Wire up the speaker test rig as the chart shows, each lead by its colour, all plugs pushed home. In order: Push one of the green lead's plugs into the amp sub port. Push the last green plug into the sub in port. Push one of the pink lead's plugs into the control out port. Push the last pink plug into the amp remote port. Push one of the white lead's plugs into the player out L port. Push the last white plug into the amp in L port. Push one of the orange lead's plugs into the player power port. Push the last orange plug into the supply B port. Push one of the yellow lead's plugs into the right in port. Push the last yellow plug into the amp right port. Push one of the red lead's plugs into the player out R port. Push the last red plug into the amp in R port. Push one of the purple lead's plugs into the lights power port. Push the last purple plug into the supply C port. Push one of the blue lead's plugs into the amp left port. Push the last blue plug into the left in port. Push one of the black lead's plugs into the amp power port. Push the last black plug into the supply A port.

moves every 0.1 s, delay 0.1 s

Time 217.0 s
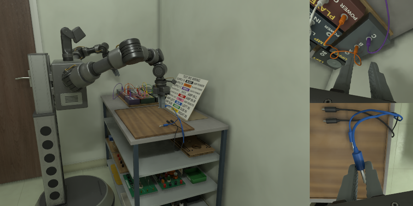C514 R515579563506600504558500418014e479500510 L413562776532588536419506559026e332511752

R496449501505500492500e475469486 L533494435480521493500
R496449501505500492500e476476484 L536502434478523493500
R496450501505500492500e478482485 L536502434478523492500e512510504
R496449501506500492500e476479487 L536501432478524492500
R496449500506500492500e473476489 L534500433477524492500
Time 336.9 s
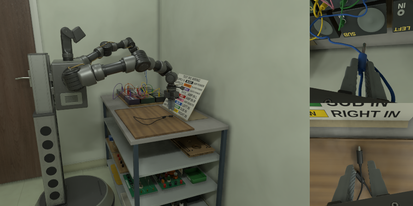C514 R531600617501600500559500419022e483515577 L478551782550586499500501600014e400502734

L503541547501472500500
L501546535501468500500e513534499
L500549521501467500500e506525501
L499549509501470500500e502521504
L498548503501479500500e497522507
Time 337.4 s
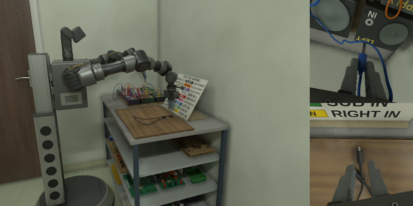C514 R532600617501600500559500419022e483515577 L478573803544587524450501587014e409520733

L498540501501488501500e496519507
L499521500500495500500
L500505499500498500500
hold
hold
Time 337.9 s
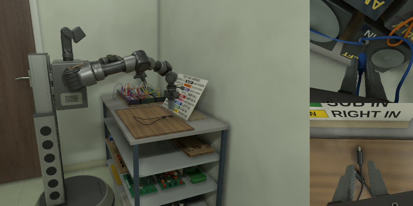C514 R532601617501600500559500419022e483515577 L477588804537586534433500574014e408527736

hold
hold
R504512503500508500500 L500501500
R507524505500514500500e500532517 L501503499
R506528505500513501500e500532516 L502507499
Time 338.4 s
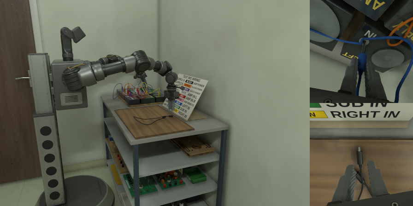C514 R532602617501600500556500417022e483517578 L477588804537586534433500574014e408527735

R504524503500508500500e499524510 L502511500
R502518501e500515504 L500513500
R500513500500501500497 L499516500
R500507500500500500500 L499519499
R501503501500500500478 L499523500
